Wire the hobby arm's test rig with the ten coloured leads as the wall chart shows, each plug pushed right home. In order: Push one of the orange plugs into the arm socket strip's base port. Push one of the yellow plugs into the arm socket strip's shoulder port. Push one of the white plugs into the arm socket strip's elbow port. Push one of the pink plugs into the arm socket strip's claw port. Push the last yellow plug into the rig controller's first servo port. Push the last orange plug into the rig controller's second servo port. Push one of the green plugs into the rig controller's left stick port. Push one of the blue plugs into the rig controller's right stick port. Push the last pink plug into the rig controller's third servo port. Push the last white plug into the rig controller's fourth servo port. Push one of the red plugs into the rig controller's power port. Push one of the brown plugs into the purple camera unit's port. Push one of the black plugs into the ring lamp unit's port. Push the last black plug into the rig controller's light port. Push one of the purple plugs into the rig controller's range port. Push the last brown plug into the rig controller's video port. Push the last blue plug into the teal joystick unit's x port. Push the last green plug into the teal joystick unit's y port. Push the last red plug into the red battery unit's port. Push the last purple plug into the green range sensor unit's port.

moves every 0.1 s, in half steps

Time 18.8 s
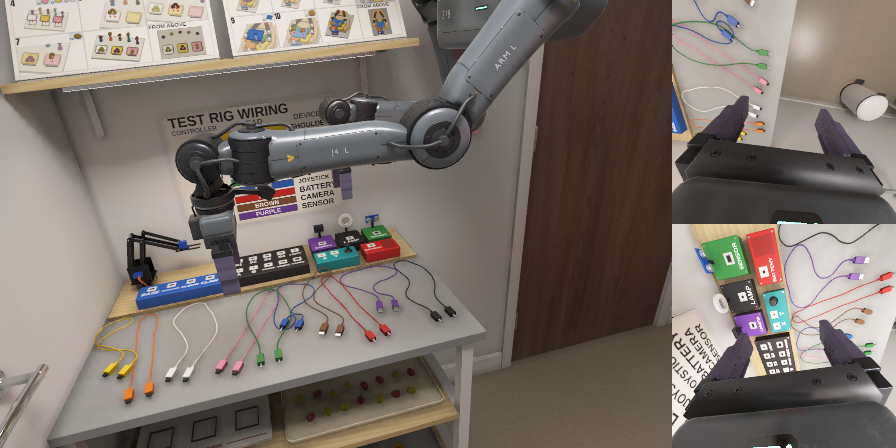C524 R498592512500600500522500403094e585549532 L447587403500600500522500402094e538533408

L500500500500500500460
R509502504 L500500500500500500460
R523506509 L500500500500500500460
R542512517
R559516527
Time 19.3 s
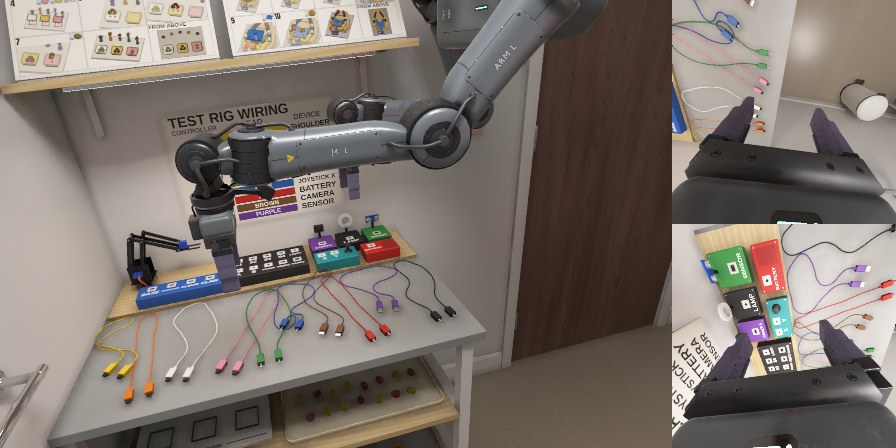C524 R504594515500600500522500403094e591548533 L447587403500600500522500402073e538533408

R573520532 L500500500500500500460
R579522534 L500500500500500500468
R576520532
R567518530
R554514524
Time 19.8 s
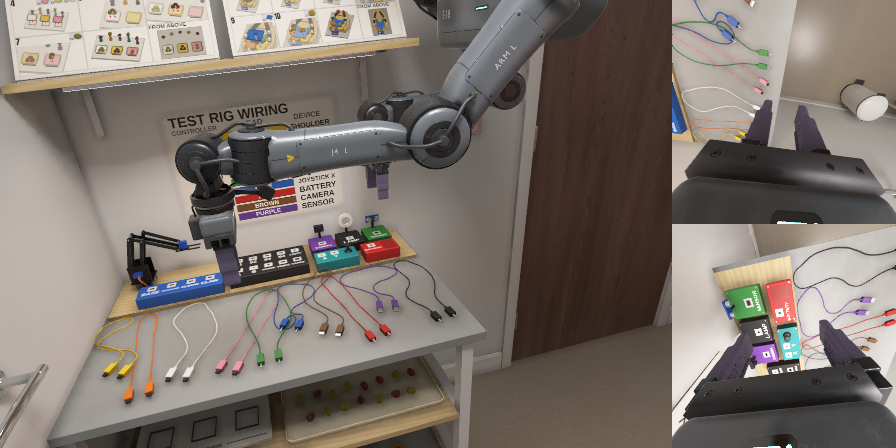C524 R524599524500600500522500403094e612537535 L447587403500600500522500402034e537533408

R543512519
R531508515
R520506510
R509502504
hold
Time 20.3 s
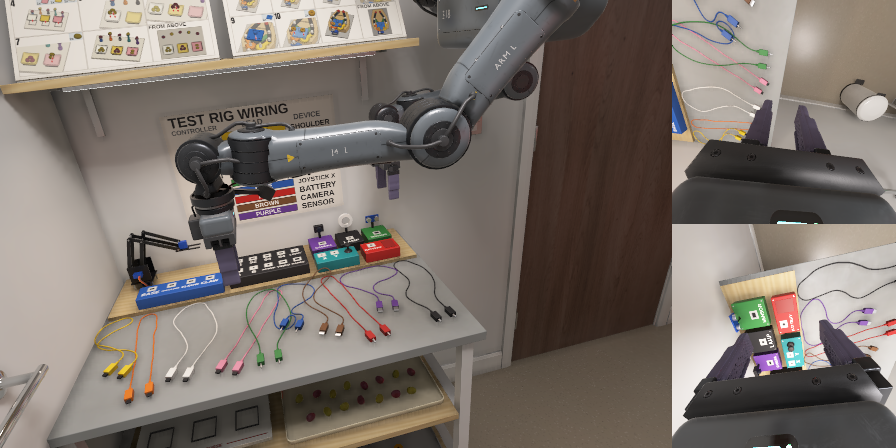C524 R530601527500600500522500403094e619531534 L447587403500600500522500402034e537533408

R500500500
hold
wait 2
L499498502499504502500
L496496502497510500500
L493494503496516502500
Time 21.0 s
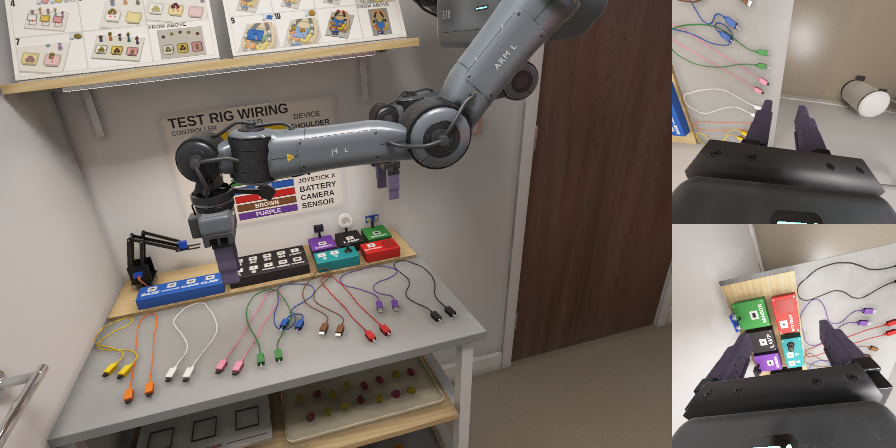C524 R530601527500600500522500403094e619531534 L447587403500600499519499402034e537532408

L490490503495520504500
L491490506493526503500
L487486508492534504500
L485484507489540505500
L485484507488546503500
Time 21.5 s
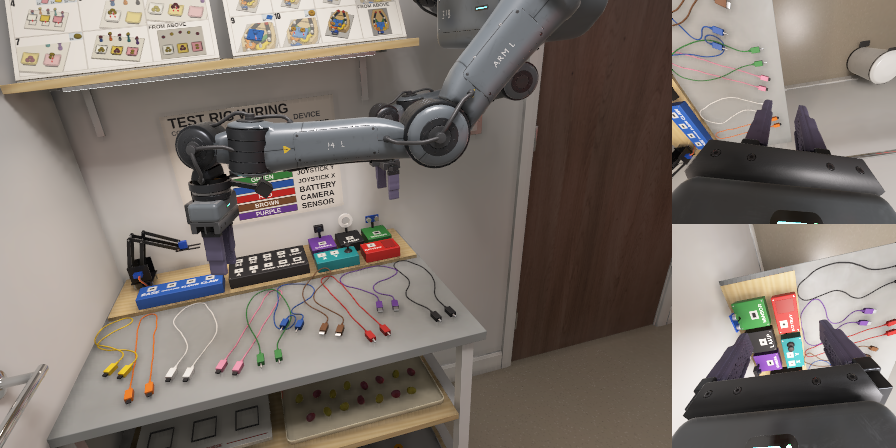C524 R530601527500600500522500403094e619531534 L444583405495600492490492401034e537532406

L482482504485550504500
L479478502481556506500
L474472491475562511500e497494463
L470470474472558519500e502494445
L470474459474544523500
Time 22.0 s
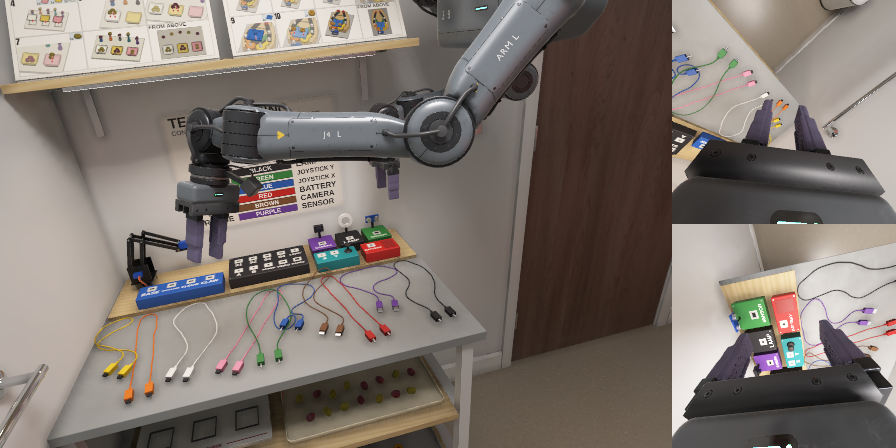C524 R530601527500600500522500403094e619532534 L436576402475594477442466426034e536530398

L477480457477534523500
L485484462479530522500
L494490467482530522500
L506500470484530518500e534488421
L516510470488528516500e536482418
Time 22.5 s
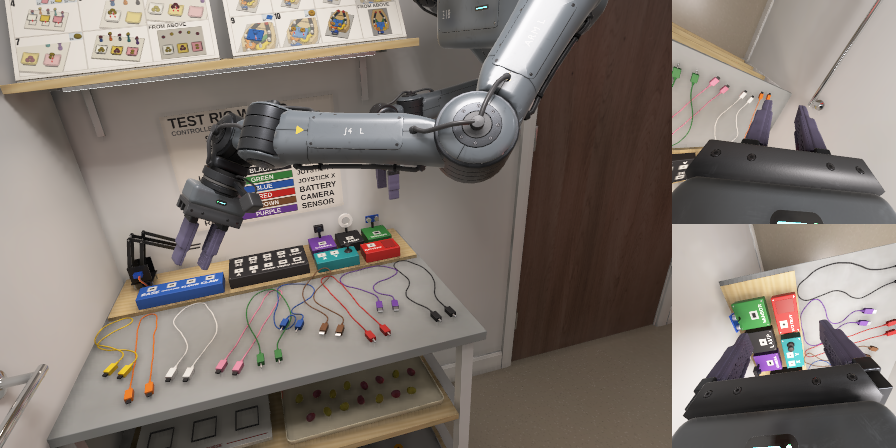C524 R530601527500600500522500403094e619531534 L435573392449581471433442454034e544529378

L524516463492522514500e542478417
L531520453498512513500e545476419
L537520445504506515500e550470420
L545522441508502513500e554464421
L557526440510502510500e559458424
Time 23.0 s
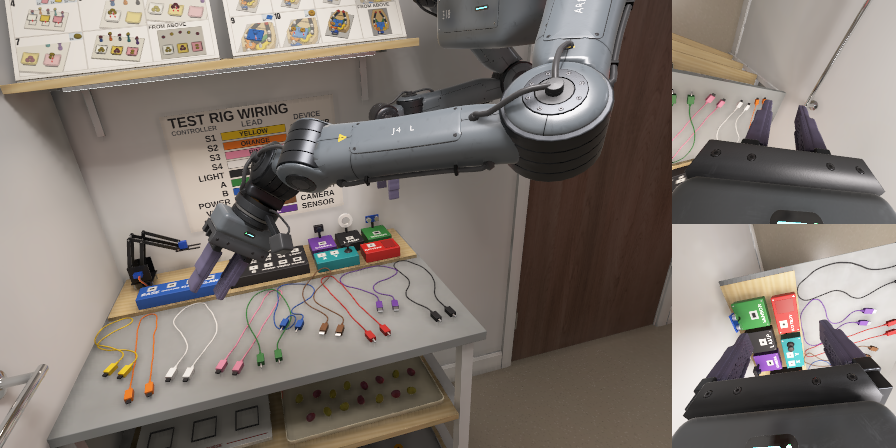C524 R530601527500600500522500403094e619531534 L445579378437574477437434458034e557521355

L566528442511502508500e562452426
L577530444514502505500e566446432
L588530442515502503500e568440436
L596526438516498502500e571434442
L600520429518494498500e570432449
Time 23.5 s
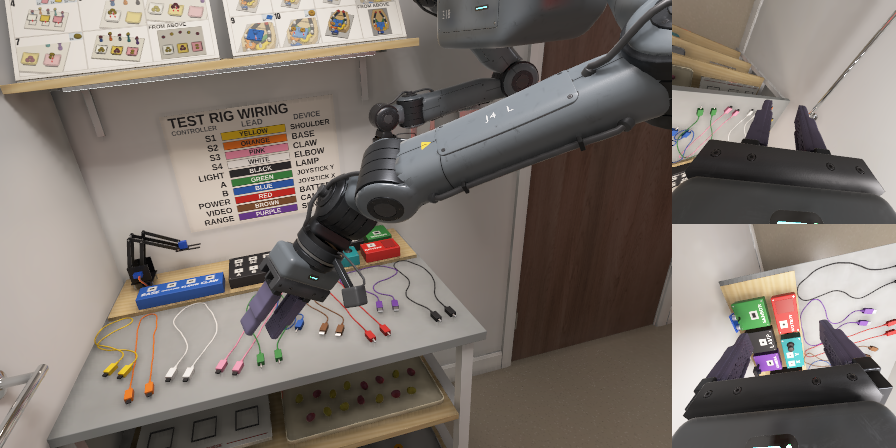C524 R530601527500600500522500403094e619531534 L469587362435574487440438449034e575506337

L603514421518490498500e570428457
L605508418517486497500e570424464
L610500421520484497500e571422472
L613494424520482497500e574422479
L619492430520482497500e571422487
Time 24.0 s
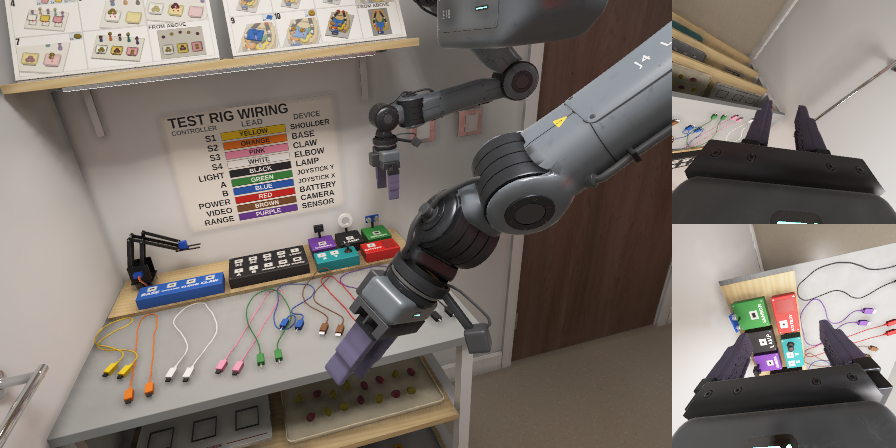C524 R530601527500600500522500403094e619531534 L496588342438578491446449433034e595485328

L619484437521480498500
L618478444521478498500
L617476453521478498500
L611472461521478498500e564428514
L606468468520478500500e564438521
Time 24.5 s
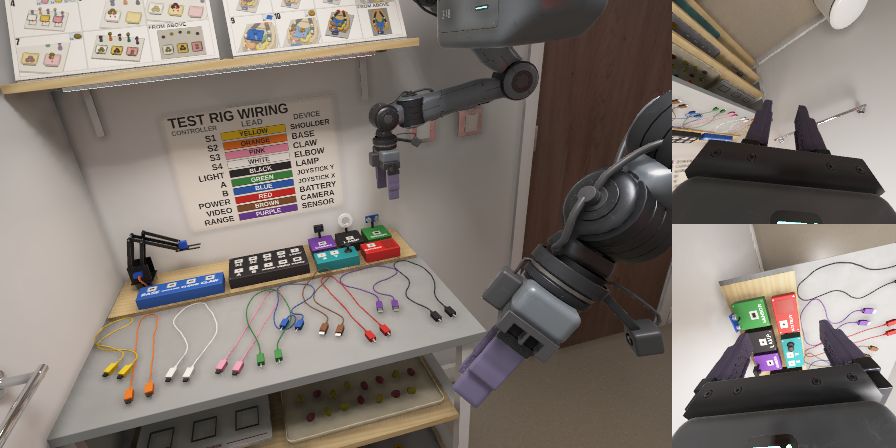C524 R530601527500600500522500403094e619531534 L531580326441581494464467413034e614463329

L602464474519476501500
L599464482519476501500
L591464486519478501500e550444530
L582464492518478503500e550452533
L574462496517478504500
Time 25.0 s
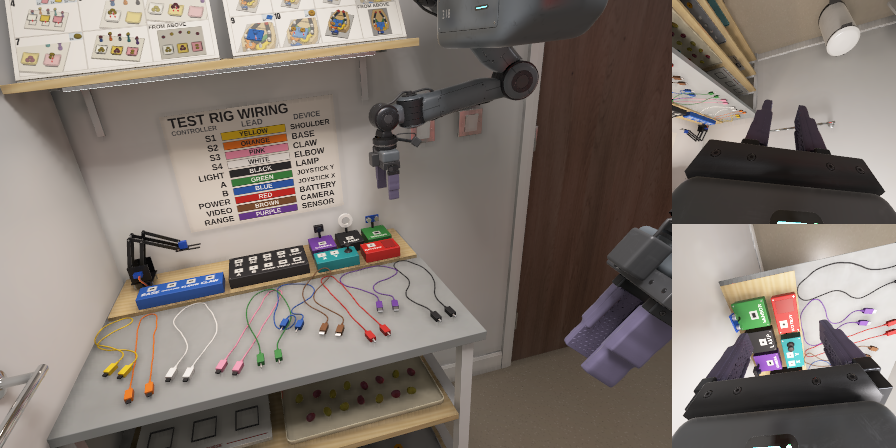C524 R530601527500600500522500403094e619531534 L555571323441581495483481403034e629447337

L567464499515480506500
L560466501514482505500
L554468504512484504500
L545472505511484505500
L538474505509486504500
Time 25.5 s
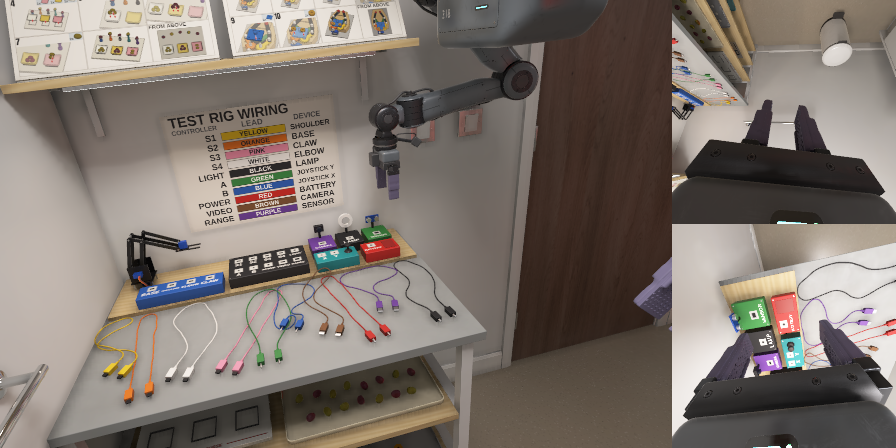C524 R530601527500600500522500403094e619531534 L572561323438578494502494400034e637437346

L533478506509488504500
L528482505507490505500
L522484503505492503500
L515488503503496502500
L509494501502498501500
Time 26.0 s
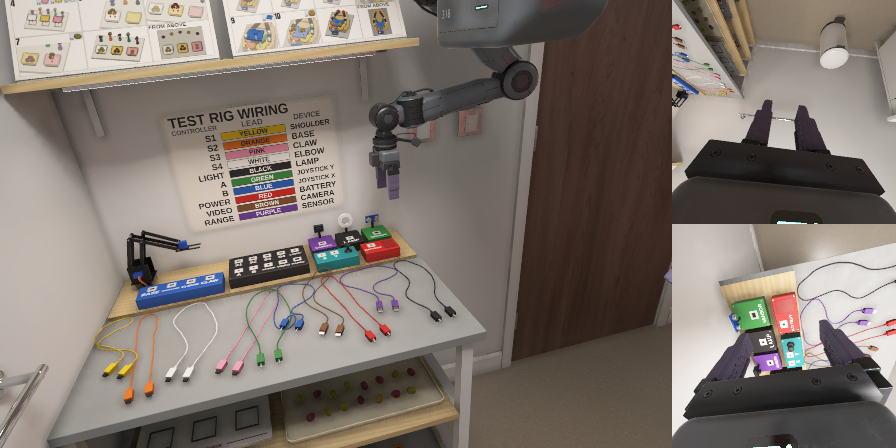C524 R530601527500600500522500403094e619531534 L578557324436577493510499400034e641432351

L503498502
hold
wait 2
B500501497
B500502491
B501502484
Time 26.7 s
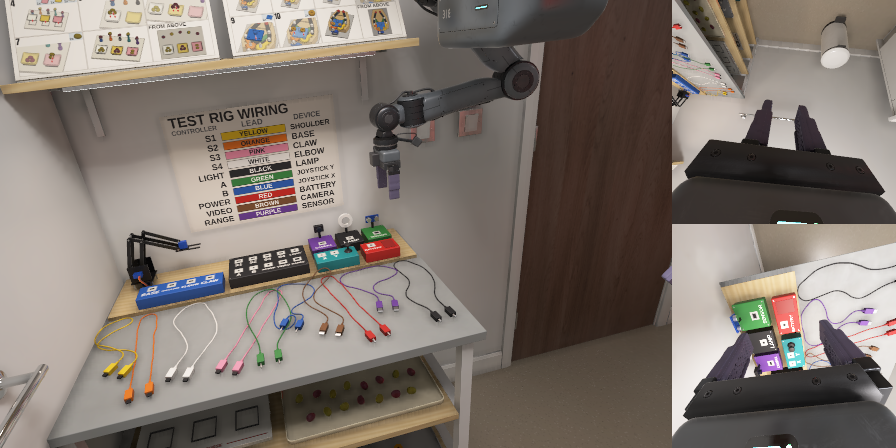C524 R531601527500600500521500402094e620531534 L577556324436577494509500400034e640432350

B501503477
B501505470
B501506465
B501507459
B501508453
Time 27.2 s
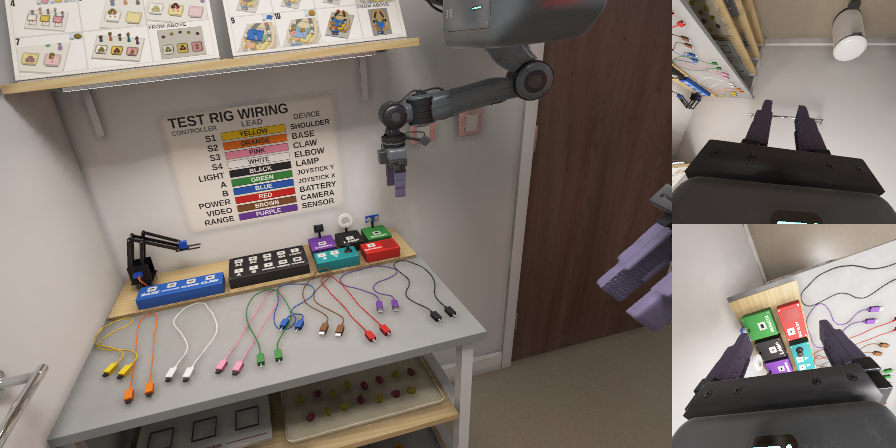C524 R538601531500600500509500400094e627531526 L559556324436577502497500400034e625432342

B502509448
B502509443
B503510438
L500500500 B503511434
B503512430
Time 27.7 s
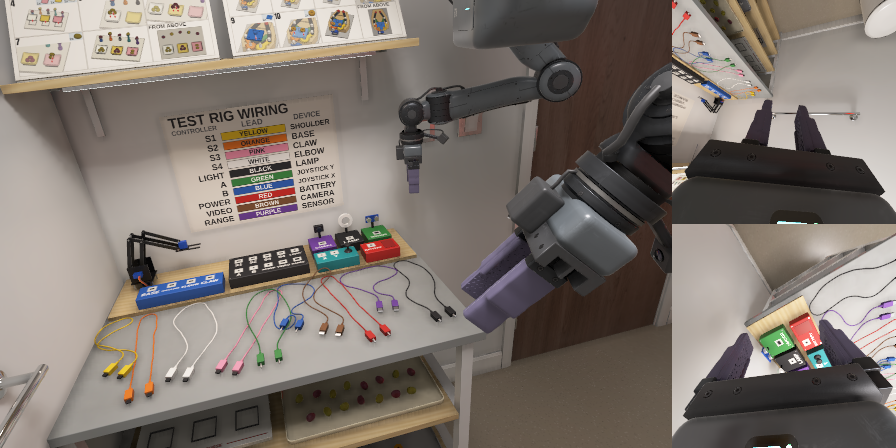C524 R550601535500600500489500401094e638531510 L529557328437577515477500403034e594432332

B502512427
B503512424
B503513421
B503513419
B503513418
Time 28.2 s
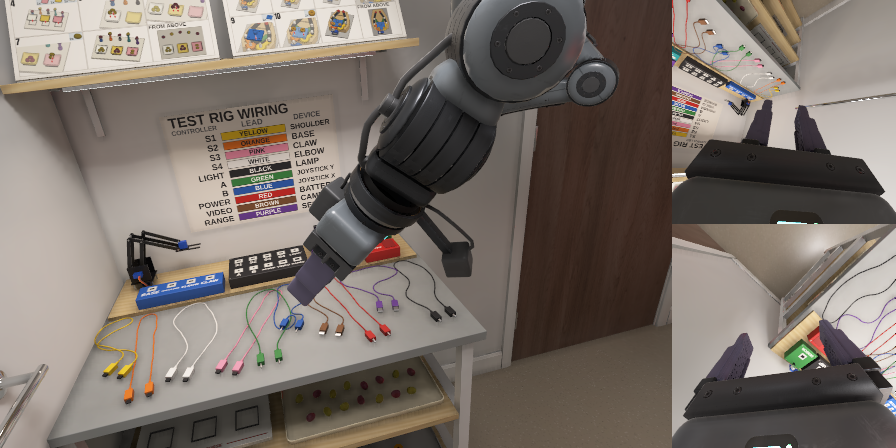C524 R569601536500600500461500408094e646531487 L489556344444577532450500414034e552432329

B504514417
B504514417
B503514417
B503513418
B503513419
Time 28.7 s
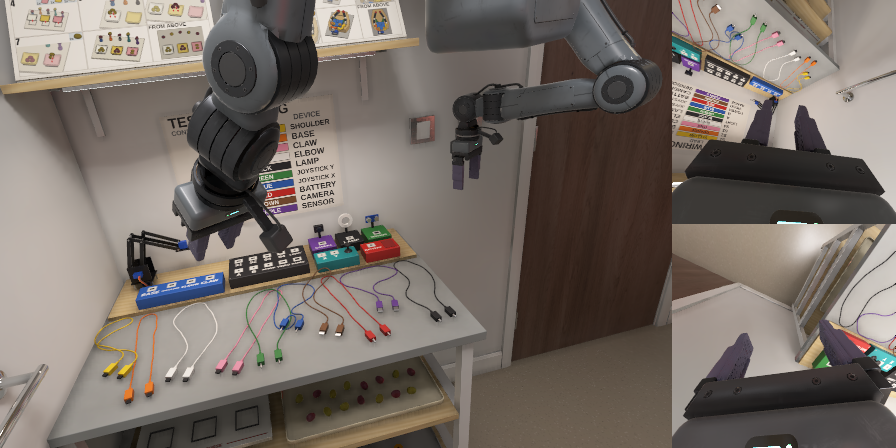C524 R589601531500600500434500425094e646531460 L453556373457577548425500434034e507432340

B503513420
B503513423
B503512426
B503512429
B503511433
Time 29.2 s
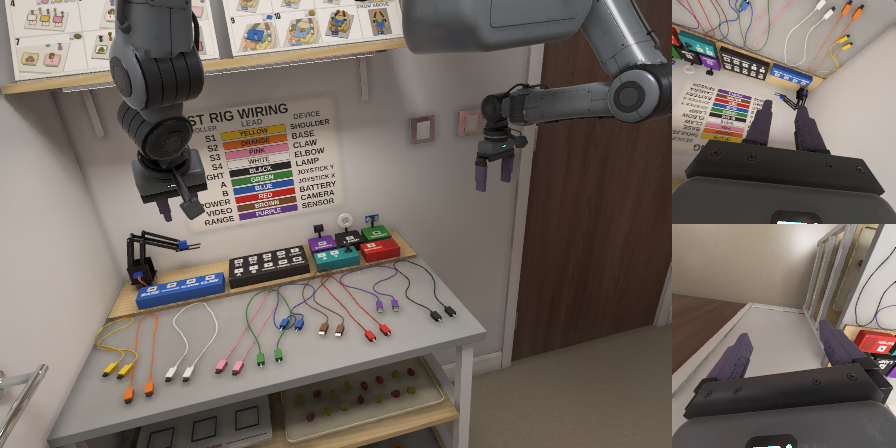C524 R606601519500600500413500450094e640531436 L427556414475577559408500461034e471432362

B502510438
B502509442
B502509447
B502508452
B501507458
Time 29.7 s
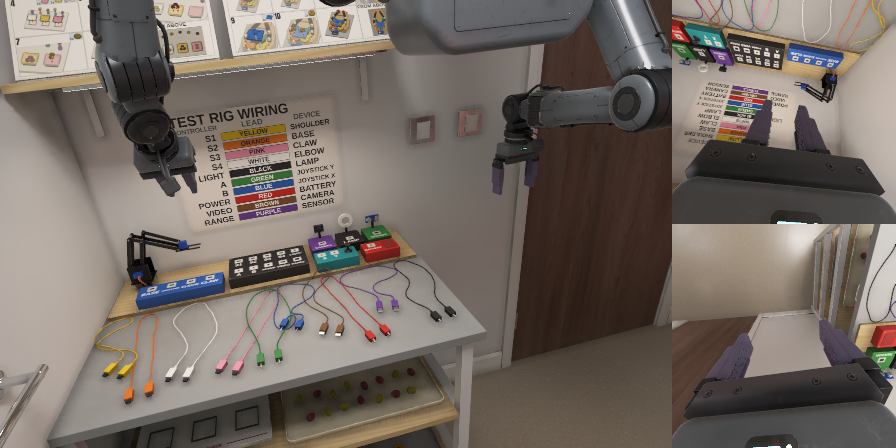C524 R615601509500600500405500470094e630531421 L418556445488577563402500482034e450432384

B501506464
B501505470
B501504476
B500503483
B500502490
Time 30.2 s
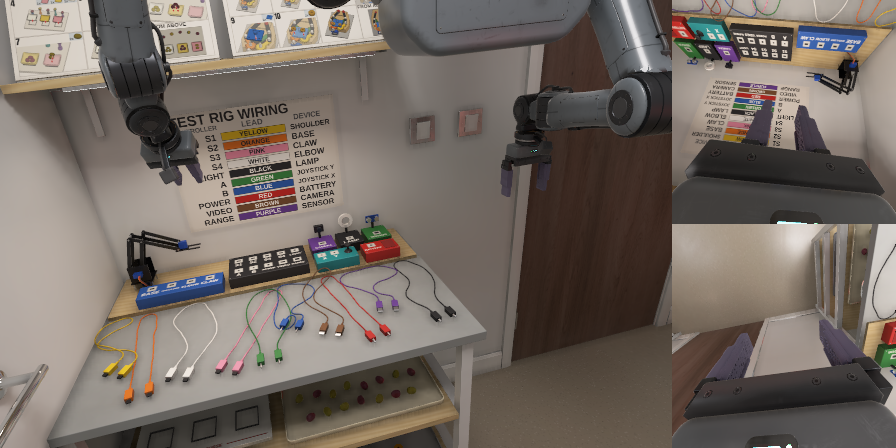C524 R619601503500600500402500480094e625531414 L416556460495577564400500493034e441432397

B500500496
hold
hold
hold
hold
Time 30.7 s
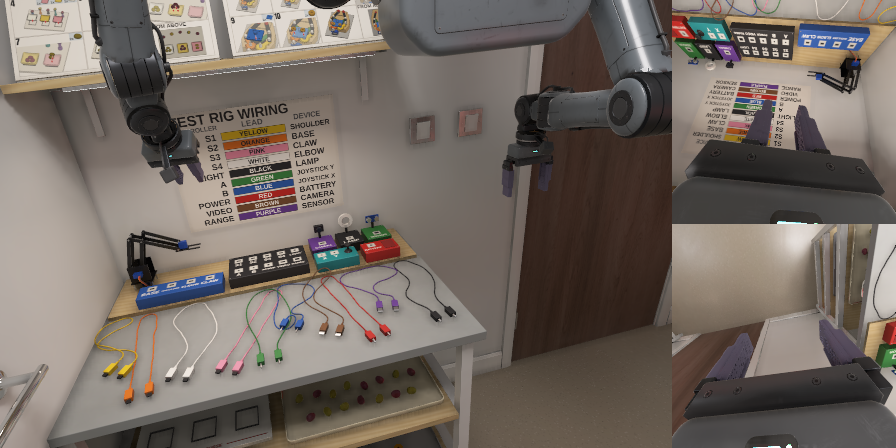C524 R620601503500600500402500481094e625531414 L416556461495577564400500493034e441432397

hold
E507499
E529498
E561495
E594493
E620490
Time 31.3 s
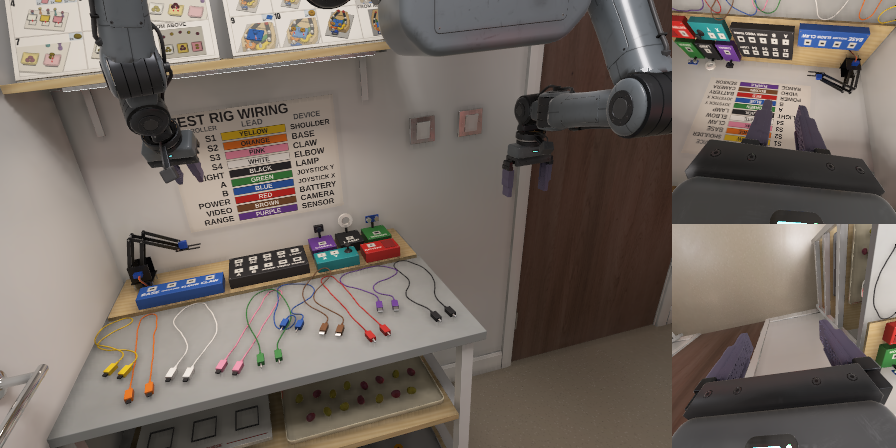C524 R620601503500600500402500481094e625531414 L416556461495577564400500493034e441432397

E635489
E636489
E622490
E596492
E561495
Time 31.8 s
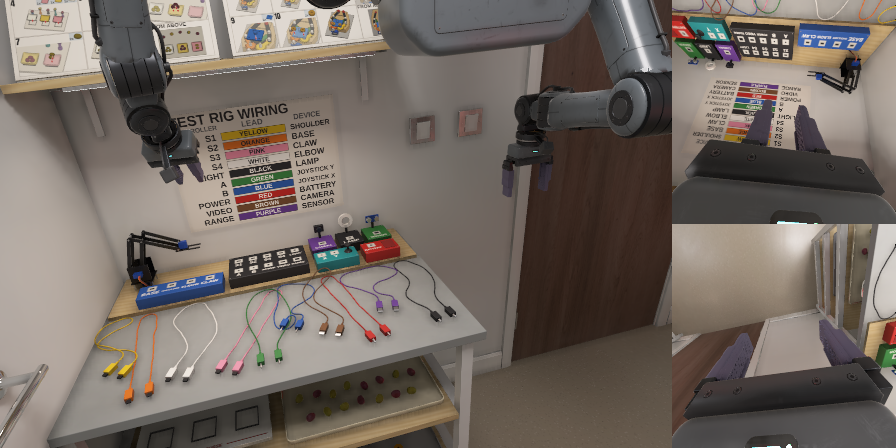C524 R620601503500600500402500481094e625531414 L416556461495577564400500493034e441432397

hold
hold
hold
hold
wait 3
R500502500 L500502500
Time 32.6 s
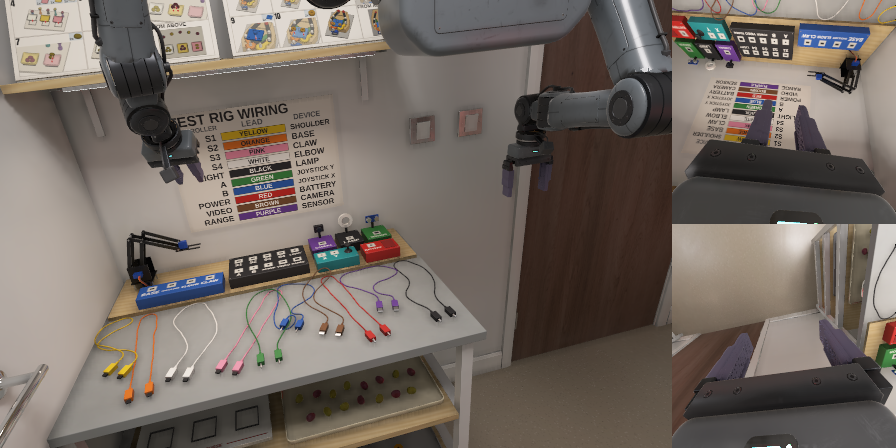C524 R620601503500600500402500481094e625531414 L416556461495577564400500493034e441432397

R500510500e500510500 L500510500e500510500
R500518500e500518500 L500518500e500518500
R500524500e500526500 L500524500e502524500
R500530500e500532500 L500530500e502530500
R500536500e498538500 L500538500e502538500
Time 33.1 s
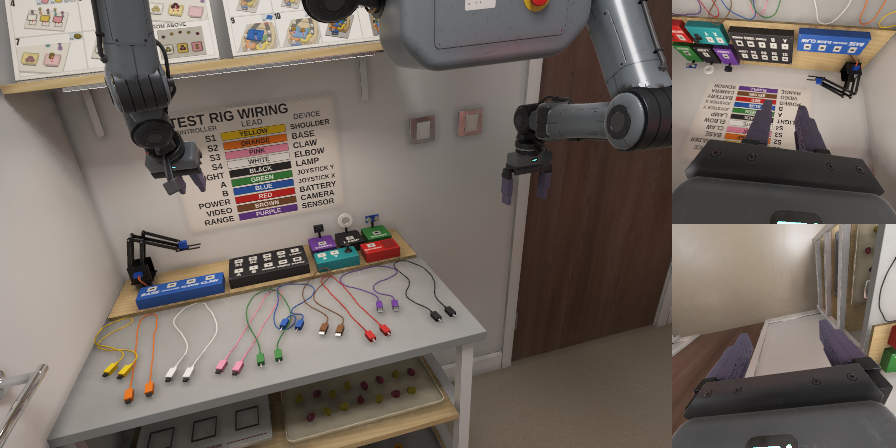C524 R620607503500600500402500481094e625537414 L416563461495577564400500493034e441437398

R500542500e500540500 L500544500e498542500
R500550500e504540502 L500548500e494548502
R500548500e504540502 L500548500e496546502
R500544500e502540500 L500544500e498542500
R500540500e500540500 L500540500e500540500
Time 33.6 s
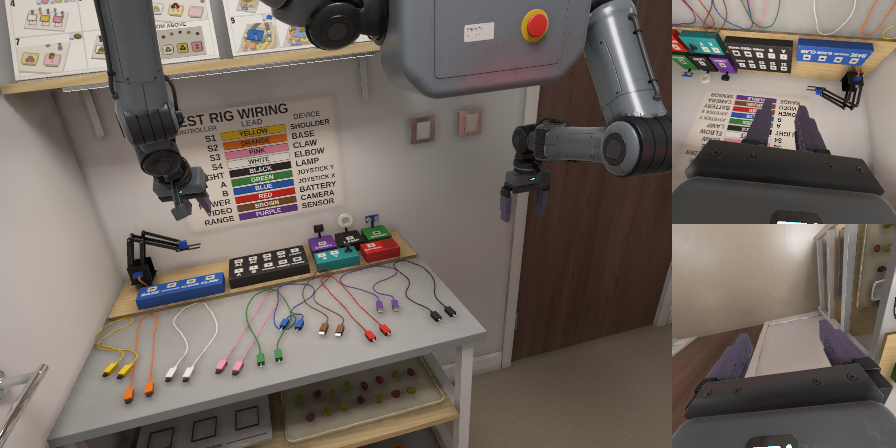C524 R620620503500600500402500481094e625548414 L416576461495577564400500493034e440450398

R500540500e500540500 L500538500e500538500
R500538500e498540500 L500536500e502536500
R500538500e498540500 L500538500e502538500
R500540500e500540500 L500542498e500542500
R500540500e500540500 L500542500e500540500
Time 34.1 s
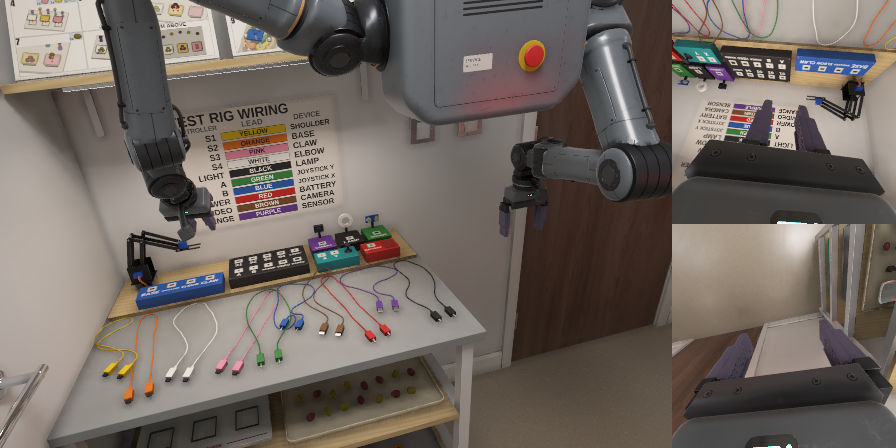C524 R620631503500600500402500481094e625559414 L416587461495577564400500493034e440461398

R500540500e500540500 L500540500e500540500
R500540500e500540500 L500540500e500540500
R500540500e500540500 L500538500e500540500
R500538500e500540500 L500538500e502538500
R500540500e500540500 L500542500e500540500
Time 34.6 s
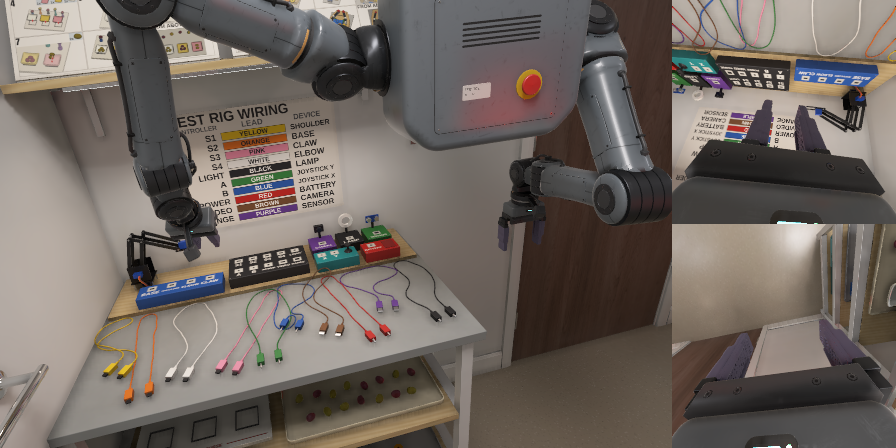C524 R620642503500600500402500481094e625570414 L416598461495577564400500493034e440472398

R500540500e500540500 L500542500e500540500
R500540500e500540500 L500538500e502538500
R500540500e500540500 L498540500e500540500
R500540500e500540500 L500540500e500540500
R500538500e500540500 L500538500e502538500
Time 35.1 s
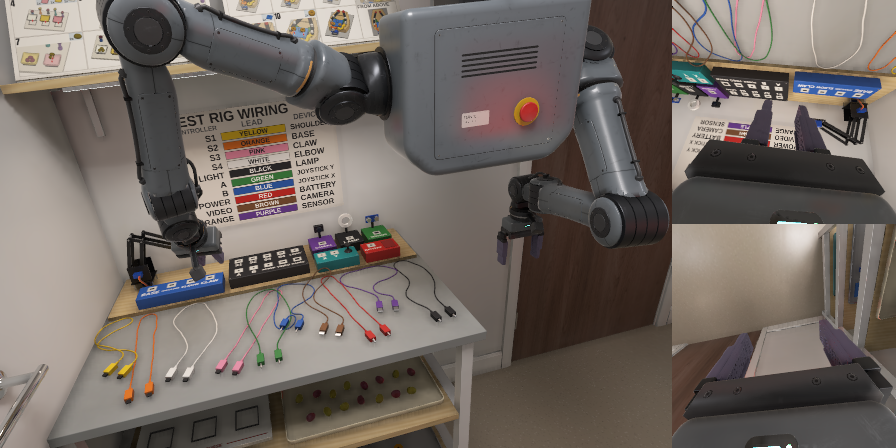C524 R620653503500600500402500481094e625581414 L416609461495577564400500493034e440483398

R500540500e500540500 L500538500e502538500
R500542500e500540500 L500542500e500542500
R500542500e500540500 L500542500e498542500
R500538500e500540500 L500538500e500538500
R500538500e500540500 L500540500e500540500
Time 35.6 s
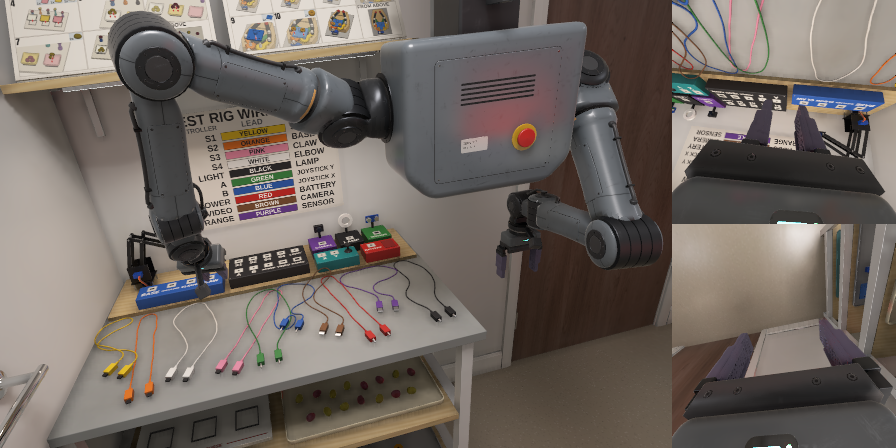C524 R620665503500600500402500481094e625593414 L416620461495577564400500493034e440494398

R500538500e500540500 L500540500e500540500
R500540500e500540500 L500540500e500538500
R500540500e500540500 L500538500e502538500
R500542500e500540500 L500540500e500540500
R500540500e500540500 L500540500e500540500
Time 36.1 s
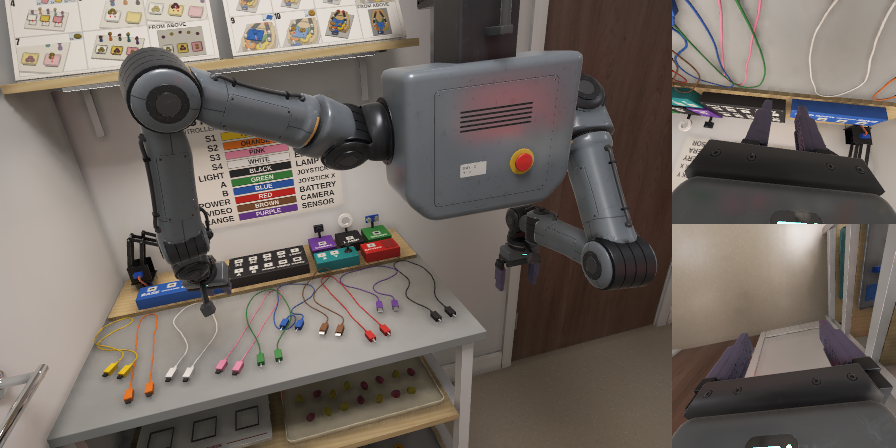C524 R620675503500600500402500481094e625604414 L416630461495577564400500493034e440506398

R500538500e500540500 L500538500e502538500
R500534500e498540498 L500534500e504536498
R500528500e494538498 L500530500e508532498
R500522500e496530498 L500522500e504524498
R500514500e500516500 L500514500e502514500
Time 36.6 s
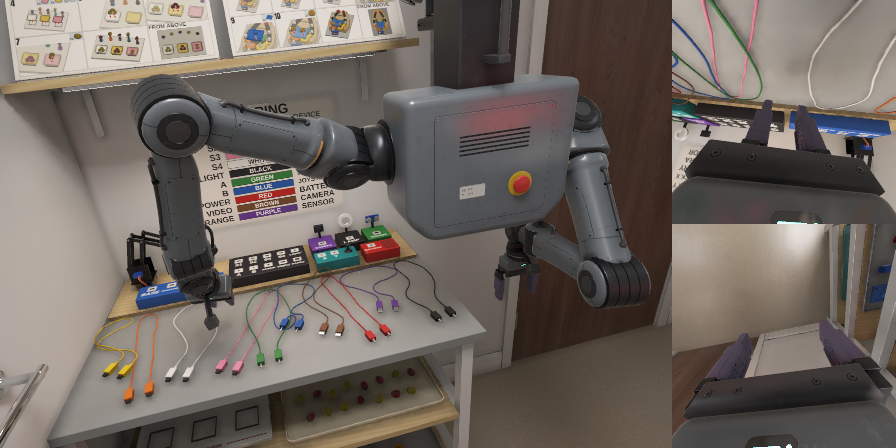C524 R620684503500600500402500481094e624614414 L416639461495577564400500493034e441515397

R500506500
hold
L500502500
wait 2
L494500490494500500500
L487500478486498500500
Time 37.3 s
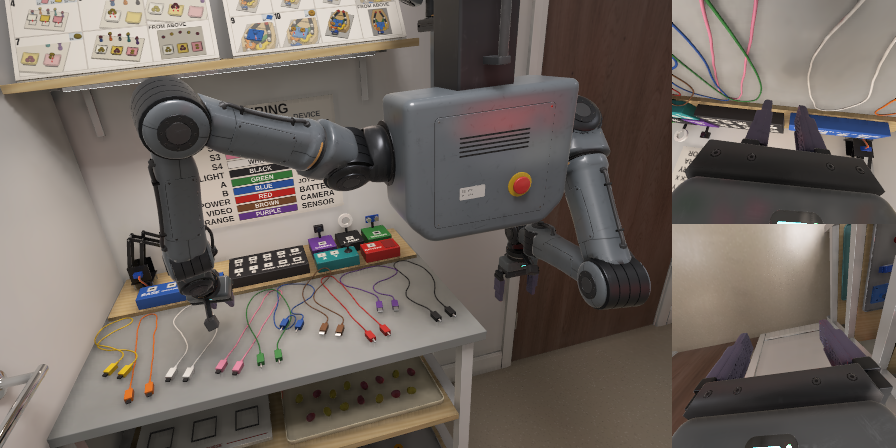C524 R620684503500600500402500481094e625615414 L416640461495578563400500493034e441515398

L477498463478496498500
L471498453470496497500
L465498447466496497500
L463498443464494497503
L465496443464494495500
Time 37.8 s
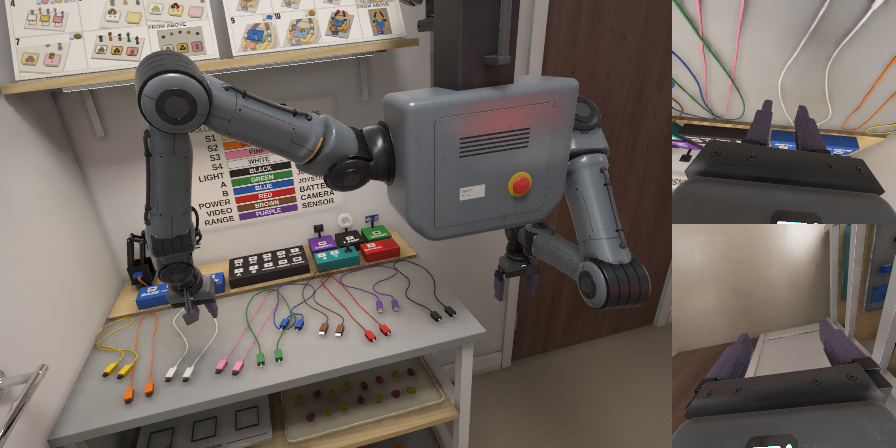C524 R620684503500600500402500481094e625615414 L408639449495591542401500490034e441506405

L465496443464496495500
L465498443462496495500
L465498443462494495500
L465498445464494495500
L463498443464494493500
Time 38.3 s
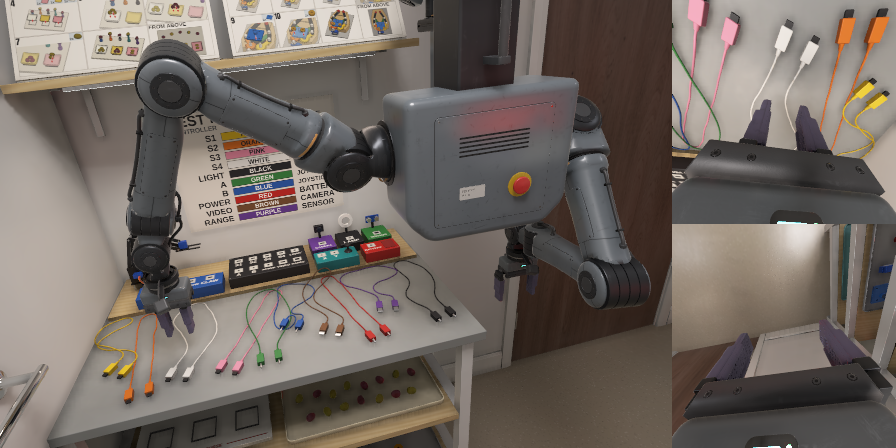C524 R620684503500600500402500481094e625615414 L398638432499600505401500484037e437503416

L465498443464494493500
L465498443464496493500
L465498443464496493500
L465498443464496493500
L465498443464496493500
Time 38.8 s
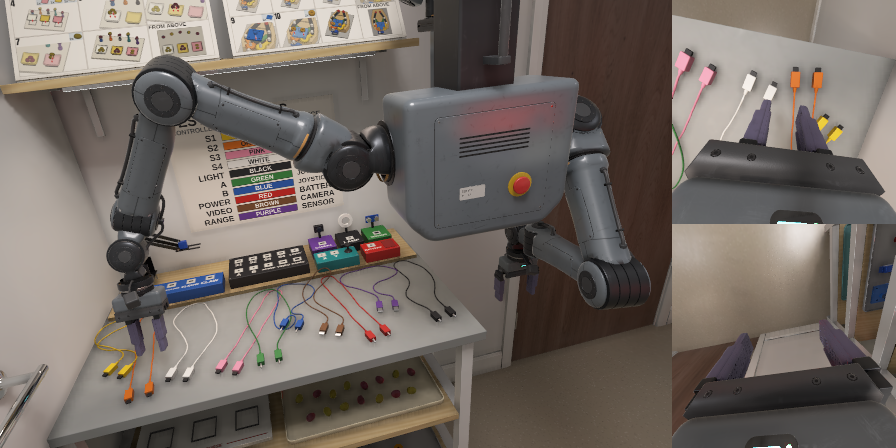C524 R620684503500600500402500481094e625615414 L388637416506596472402500479037e429509429

L465500445464494493503
L471504453466496493500
L477508463470498493500
L484514478476498493500
L492516488480498496500
